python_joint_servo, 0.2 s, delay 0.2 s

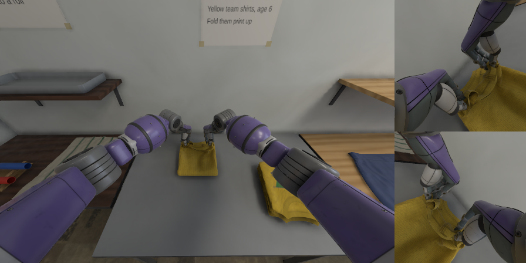R joints 84 14 -61 53 48 -56 12, 668 -63 83, -7 -3 -100, 92 37 -7, 0, tips 15 37 125, 22 52 126, 1 51 125, -12 47 122. L joints 86 14 -65 52 51 -54 14, 670 58 82, -7 3 -100, -92 37 7, 1, tips 16 -35 125, 21 -51 126, 6 -51 125, -13 -47 121. Torso joints 448. Base. Head 0 40. Camera 164 0 583, 77 0 -64, 0 -100 0
right.servo_j([1.472, 0.243, -1.066, 0.925, 0.839, -0.973, 0.217])
right.gripper.move(0.000)
right.move_thumb(0.015, 0.037, 0.125)
right.move_index(0.022, 0.052, 0.126)
right.move_middle(0.001, 0.051, 0.125)
right.move_ring(-0.012, 0.047, 0.122)
left.servo_j([1.503, 0.244, -1.140, 0.906, 0.892, -0.938, 0.239])
left.gripper.move(0.001)
left.move_thumb(0.016, -0.035, 0.125)
left.move_index(0.021, -0.051, 0.126)
left.move_middle(0.006, -0.051, 0.125)
left.move_ring(-0.013, -0.047, 0.121)
torso.move(0.448)
base.move(0.000, 0.000, 0.000)
head.move(-0.002, 0.700)

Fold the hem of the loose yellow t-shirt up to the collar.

right.servo_j([1.462, 0.198, -1.062, 0.814, 0.852, -0.918, 0.161])
right.move_thumb(0.020, 0.077, 0.103)
right.move_index(0.018, 0.027, 0.113)
right.move_middle(0.005, 0.039, 0.119)
left.servo_j([1.493, 0.194, -1.138, 0.796, 0.901, -0.890, 0.185])
left.gripper.move(0.000)
left.move_thumb(0.020, -0.074, 0.103)
left.move_index(0.018, -0.025, 0.113)
left.move_middle(0.005, -0.039, 0.118)
